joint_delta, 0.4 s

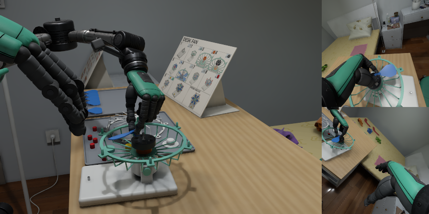R joints 105 79 -50 126 -80 90 -154, 421 -240 321, 0 0 -100, 91 42 0, 96, tips 15 -12 123, 21 106 124, 4 106 125, -13 107 122, -28 104 102. L joints 113 64 -97 110 113 -52 0, 502 122 158, -21 -24 -95, -70 72 -3, 0, tips 15 -37 124, 16 -57 126, 7 -45 65, -10 -42 58, -22 -41 53. Torso joints 160. Base. Camera 574 -510 442, -2 94 -34, 100 2 -1

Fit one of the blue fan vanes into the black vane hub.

R500500500500500500500500t500500500i500500500r500500500 L485499500495505509474501t501493498i501507498m500501500r500500500l501500501 B500500500
